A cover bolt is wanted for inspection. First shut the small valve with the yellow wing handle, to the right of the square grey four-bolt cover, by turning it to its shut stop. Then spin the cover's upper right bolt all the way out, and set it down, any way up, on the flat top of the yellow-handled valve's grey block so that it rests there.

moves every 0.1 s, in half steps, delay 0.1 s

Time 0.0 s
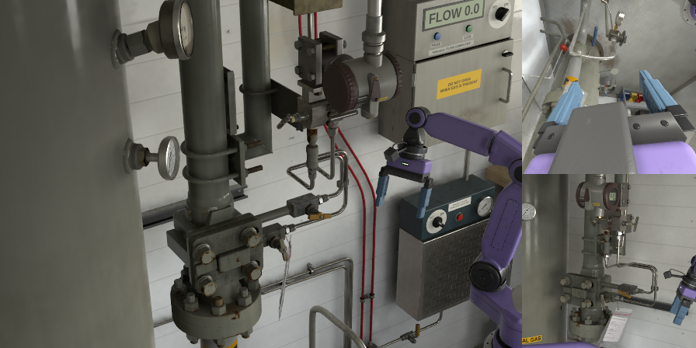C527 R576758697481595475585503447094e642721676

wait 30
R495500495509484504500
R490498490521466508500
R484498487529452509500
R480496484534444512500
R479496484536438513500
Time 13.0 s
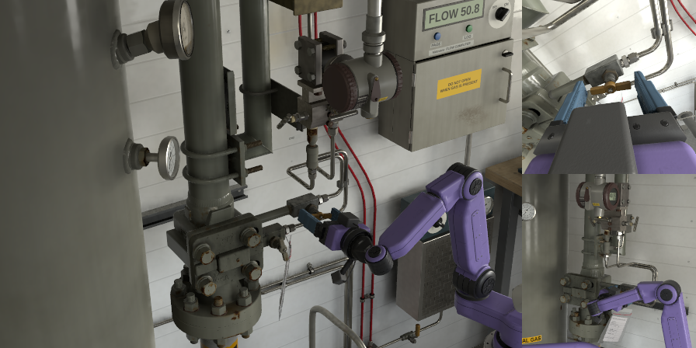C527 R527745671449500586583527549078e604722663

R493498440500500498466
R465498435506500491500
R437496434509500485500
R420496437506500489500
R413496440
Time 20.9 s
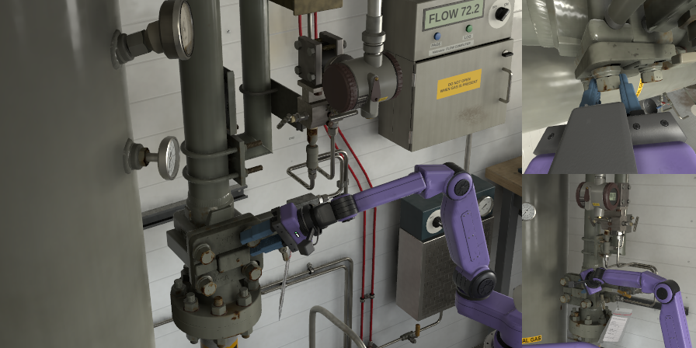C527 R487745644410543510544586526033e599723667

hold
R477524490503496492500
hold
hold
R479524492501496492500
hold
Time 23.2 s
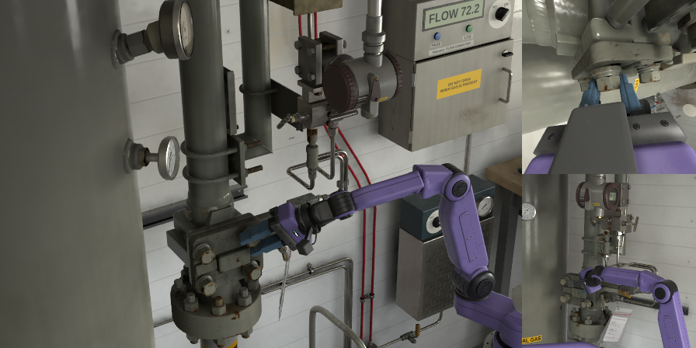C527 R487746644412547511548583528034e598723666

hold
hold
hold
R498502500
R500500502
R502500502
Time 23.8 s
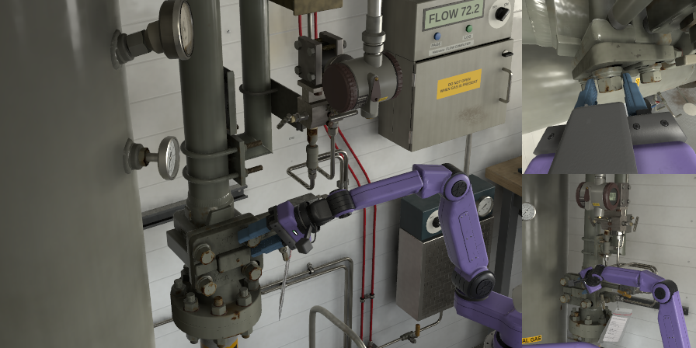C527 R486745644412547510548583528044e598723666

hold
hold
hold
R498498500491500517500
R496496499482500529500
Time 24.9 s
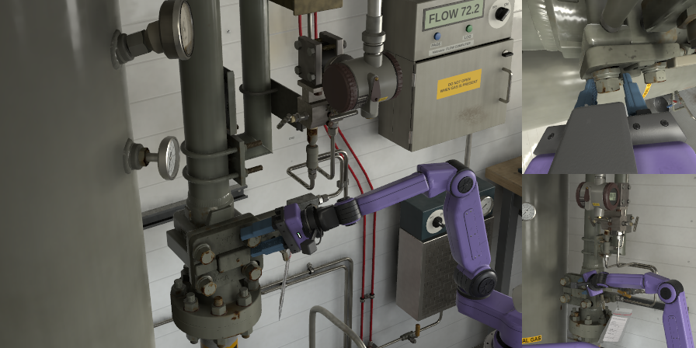C527 R487745645407535507536591521044e601722669

hold
hold
hold
hold
hold
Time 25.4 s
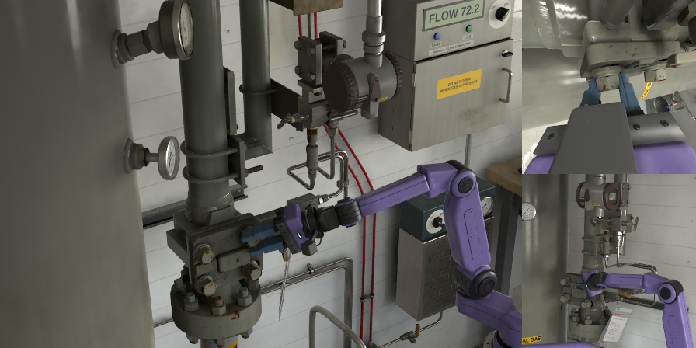C527 R487745644406535507535591521032e601722668

hold
R487506496
R479508492
R477510492
R475512489
R475514489
R475516491498496500490
R475518491498496500490
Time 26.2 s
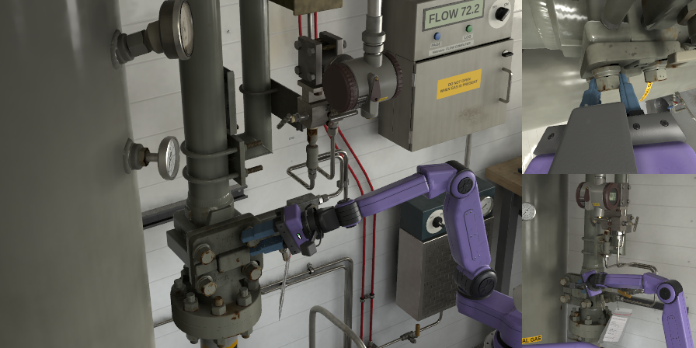C527 R487745644407535508536591521032e601722668

R498502500500500500490
hold
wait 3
R496502499
R494502499500498500500
R490502498498496500511
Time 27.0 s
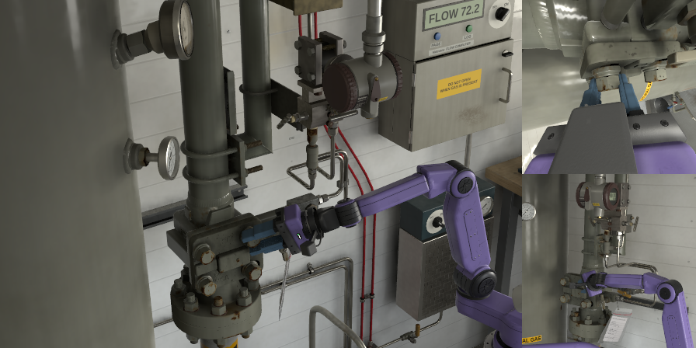C527 R487745644407535508536591521032e601722668

hold
hold
hold
hold
hold
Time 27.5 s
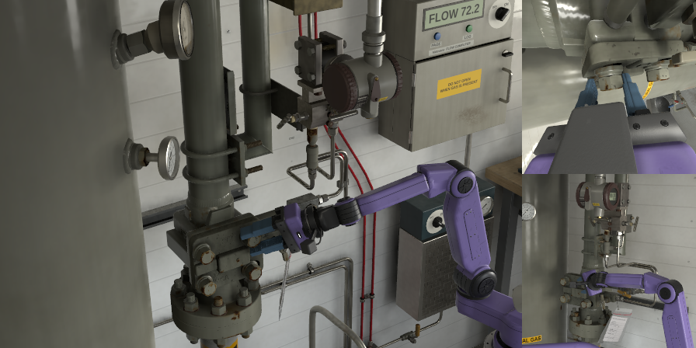C527 R487744644406535507535591521042e601722668

R492510501503500496500
R493510503511502484500
R497510508520502469500
R499508508525502464500
R501506504525504464500
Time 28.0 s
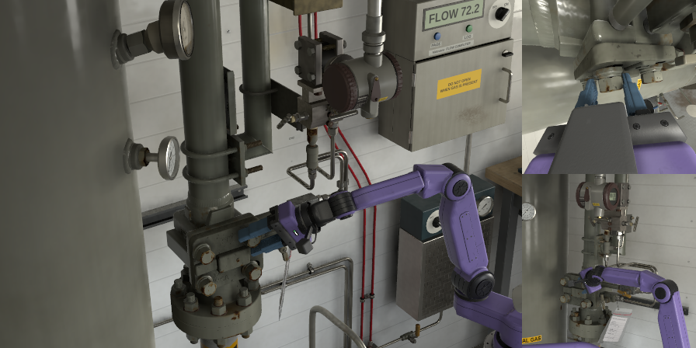C527 R486745645415551514552579531043e596723665

R504504501525504464500
R504504503527502464500
R504504503527502464500
R504502503527502464500
R504502503527502464500
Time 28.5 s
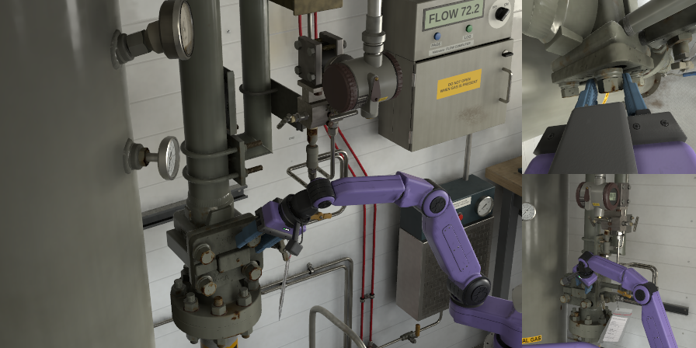C527 R487746645435570530574550544043e585727656

R506502503526502466500
R503498505521502471500
R503498505516502479500
R502498502510502488500
R500498502505500497500
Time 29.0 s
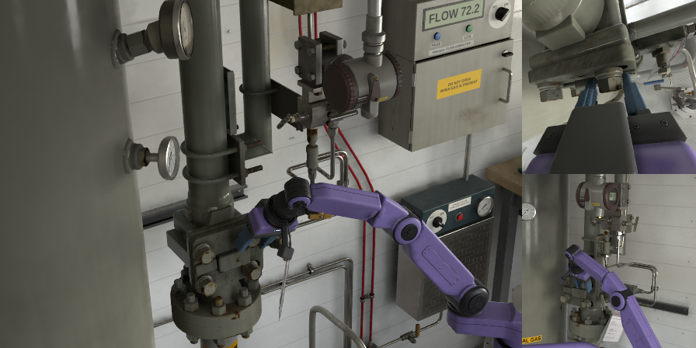C527 R488747646456578545585519550043e569735643

hold
hold
R498500500500500500487
hold
hold
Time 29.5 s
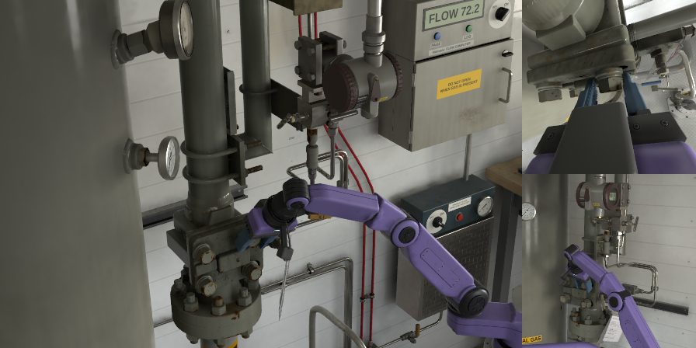C527 R488747646457578545585518550043e567736642

hold
R494498499502498502500
hold
R494498501
R492504501501498504495
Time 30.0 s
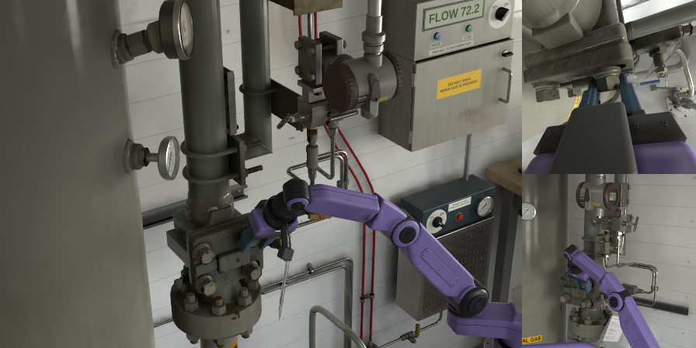C527 R489747646458578546585517549034e567736642

R492512501
R492514501
R490516500
R491518503
R493518503498500500490
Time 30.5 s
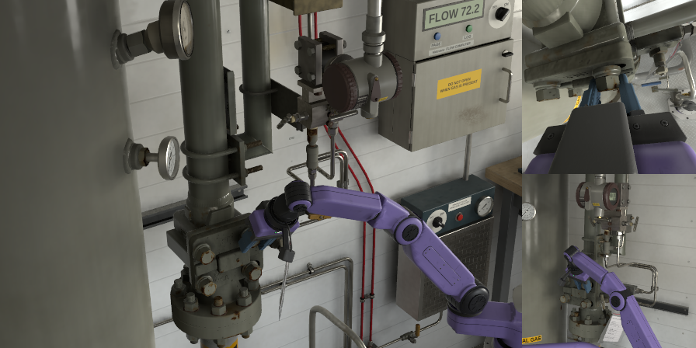C527 R489747646456577546585518550033e569735643

hold
hold
R495520503500500498500
hold
R495520503501500496500
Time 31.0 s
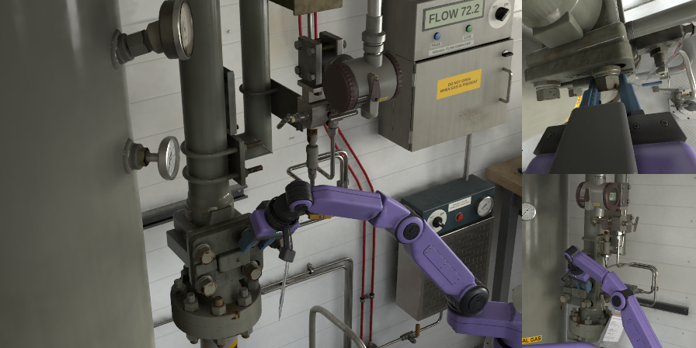C527 R489747646456577546584519550032e570735643

R495522503501500494500
R495522505503500492500
R497522506
R497522506504502491500
R497524506506502489500
R497524506506502489500
R497524506506502489500
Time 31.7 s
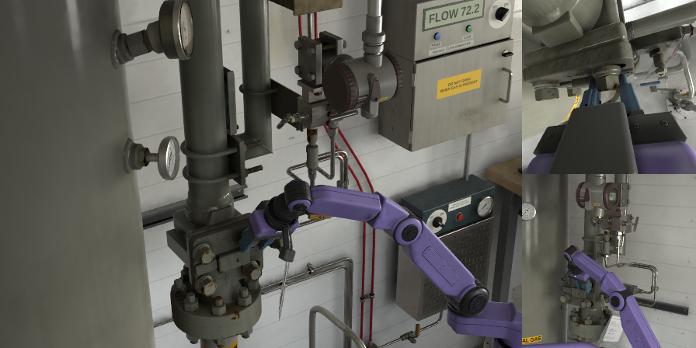C527 R489748646457578546585516551032e568736642

R497524506506502489500
R499524506506502489500
R499524506506502489500
R499526506506502489500
R499526506506502489500
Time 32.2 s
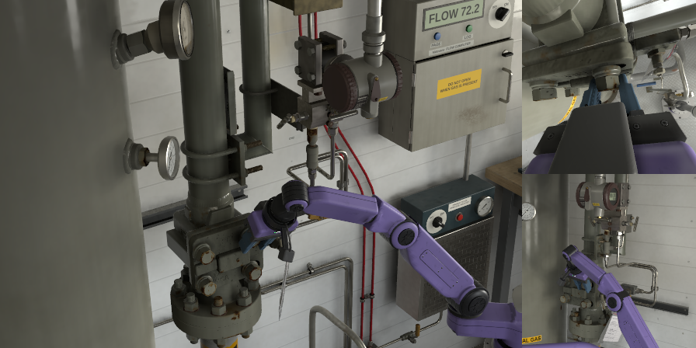C527 R489748646460578548585513551032e566737641

R499526506508502487500
R501526506508502487500
R501526506508502487500
R501526506509502485500
hold
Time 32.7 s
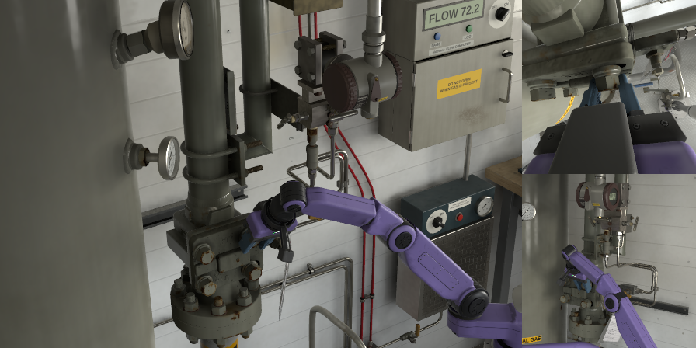C527 R490748646462578549585510551032e565738640

R501528508508502487500
R501528508508502487500
R501528508509502485500
hold
R503528509509502485500
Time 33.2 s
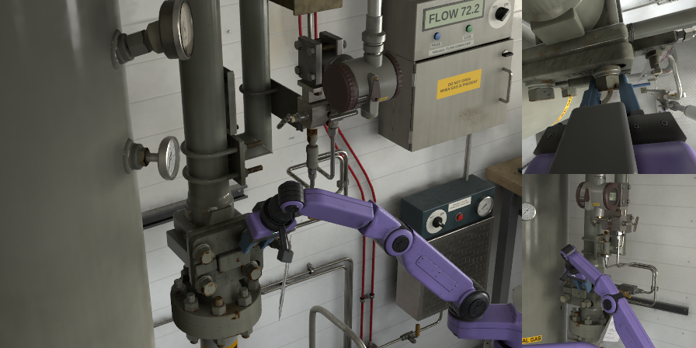C527 R490748646464579550586507551032e563739638

hold
R503528509509502485500
hold
R500500500500500502500
hold
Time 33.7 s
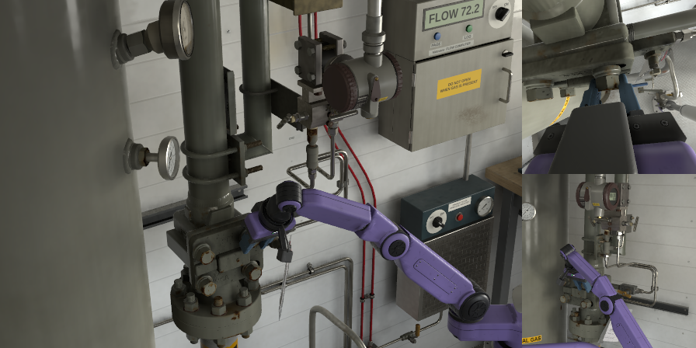C527 R490748646465579550586505551032e562741637

hold
hold
hold
R495500503504500501500
R493500505504500501512
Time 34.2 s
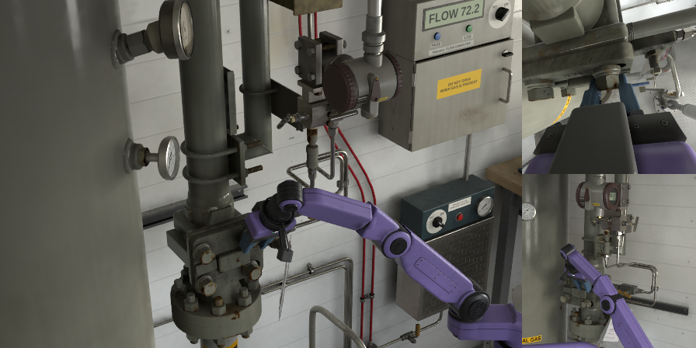C527 R490747646464579549586507551031e563740637

hold
R493500505504500501500
hold
hold
hold
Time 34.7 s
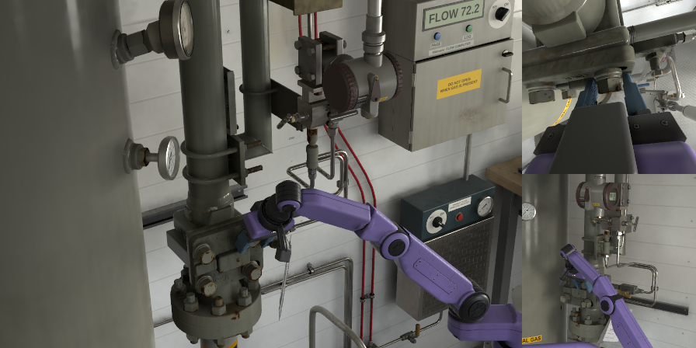C527 R489747647464579550586506551043e562741637

R500500500500500502500
R498498498492500513500
R496496497481500525500
R496494497474498532500
R497496495471498537500
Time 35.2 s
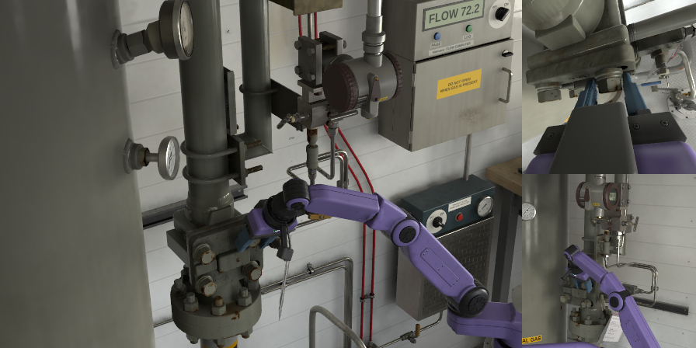C527 R488747646451577541583526549043e572733646

R497498495468498541500
R497498495468496541500
R497496495468494541500
R495496495470494541500
R496496497470496541500
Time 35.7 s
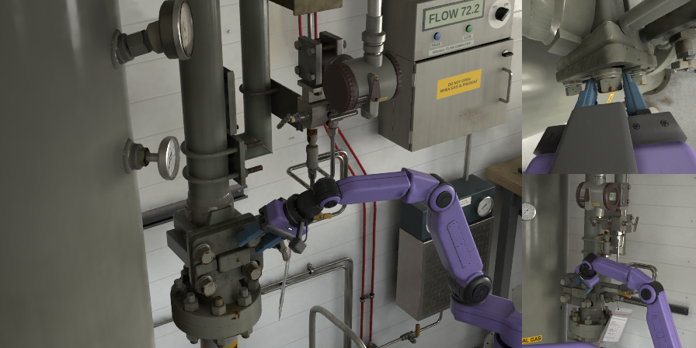C527 R487746645422560518562569538043e592724662

R496496497470494541500
R497494495473494538500
R499496496476494530500
R498498498484496521500
R498500498492498511500
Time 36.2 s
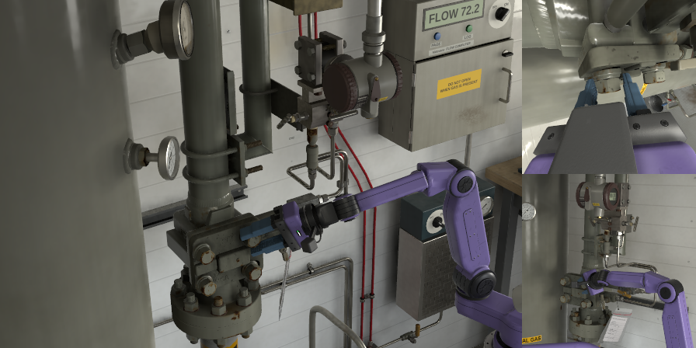C527 R487745645407536504536590523043e601722669

hold
hold
R494502497
R493502495500500500487
hold
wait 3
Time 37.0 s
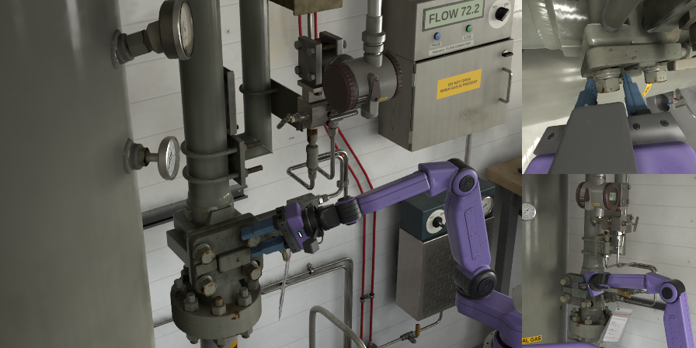C527 R487745645406534503534592521040e603722669

R492502501500500500497
hold
R486504497
R483506495
R481508492
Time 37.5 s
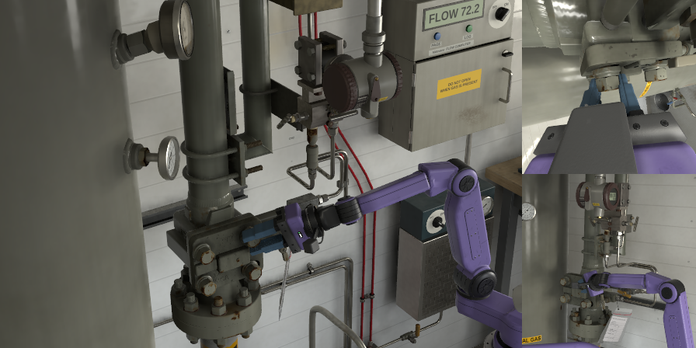C527 R487745644406535503534592521031e602722669

R479508492
R479510492
R479512492500498502490
R479512492500496502490
R479514492500496502490
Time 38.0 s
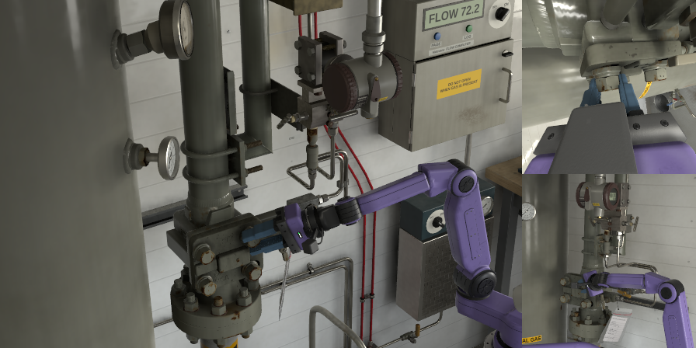C527 R487745644406535504535591521031e602722669

hold
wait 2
R477514492
R477516492500496500500
hold
R477516492500498500500
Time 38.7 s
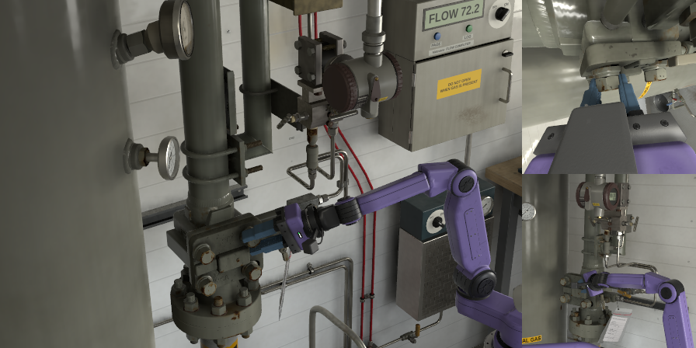C527 R487745644406535504535591521031e602722669

R475518491
R475518489500496498500
hold
R475518489500496498500
hold
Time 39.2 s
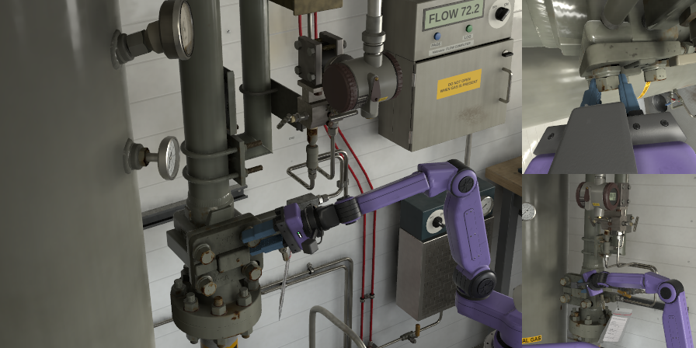C527 R487745644407536505536591522031e602722668

R475520489
R474520489500496498500
hold
R496502499500500500500
hold
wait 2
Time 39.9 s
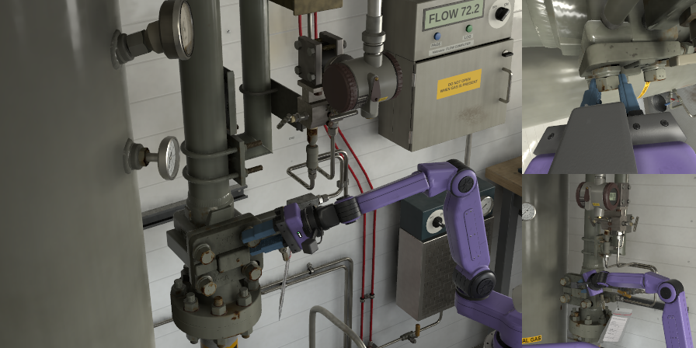C527 R487745644407536505536591522031e602722668

hold
R492504499500498498500
R490508500
R486510497501498496500
R484514497
R485516495501498496500
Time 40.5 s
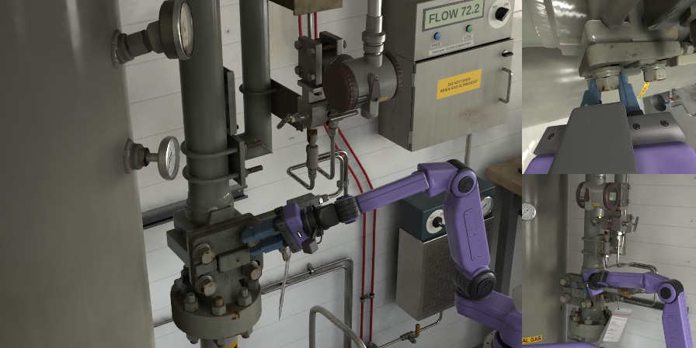C527 R487745644407537504537590522031e602722668

R483516495501498494500
R483518495
R483518495503498494500
R481518494503498492500
R481520494
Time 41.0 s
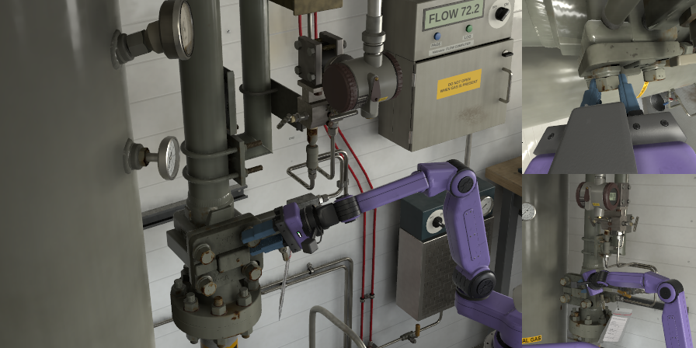C527 R487745644408538505538590523031e601722668

hold
R481520494503498492500
hold
hold
hold
R481520494501498492500
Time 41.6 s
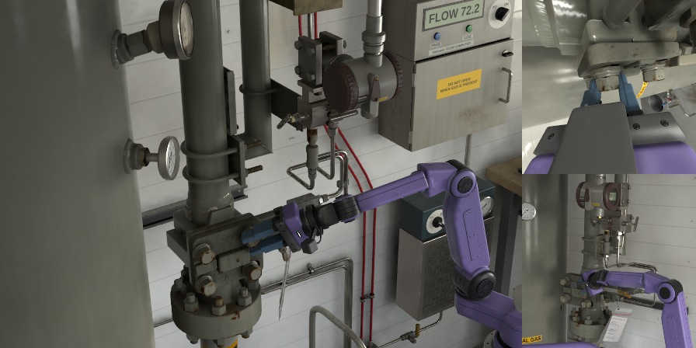C527 R487745644408538505539589523031e601722668

R481522494
R481522494504498491500
hold
hold
R479522492
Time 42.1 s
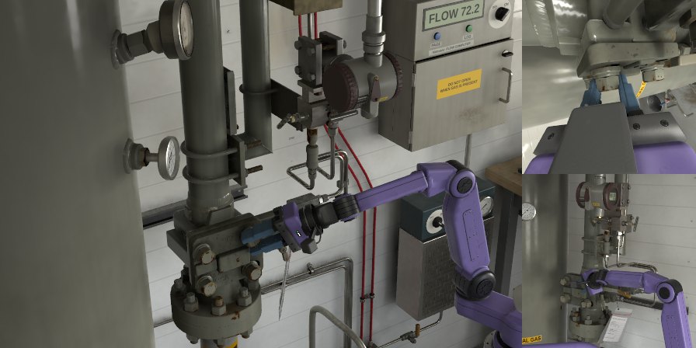C527 R487745644408540506540588524031e601722668

R479522492502498490500
hold
hold
R479524492501496492500
hold
R481524492504498491500
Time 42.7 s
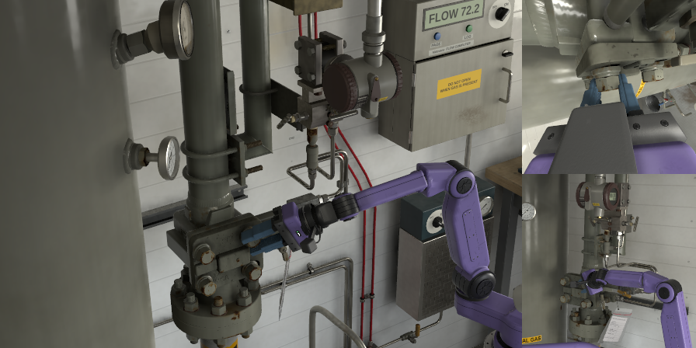C527 R487745644409541505541588525031e601722668

hold
hold
hold
R481524492502498490500
hold
hold
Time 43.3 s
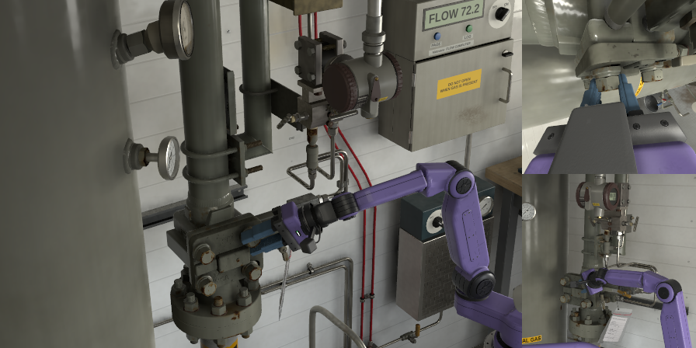C527 R487745644410542506542587526031e600722667

hold
R481524492502498490500
hold
hold
R481524492502498490500
